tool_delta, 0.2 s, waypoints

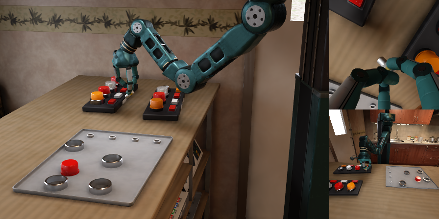R -143 455 1623, 4 100 1, 98 -4 -20, 13, tips 0 16 134, 12 7 152, -14 8 152. Base. Camera 1405, 0 31 95, 100 1 0

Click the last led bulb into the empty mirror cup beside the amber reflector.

R490502505491505491528t500501500i458476454m543475452 B500500500
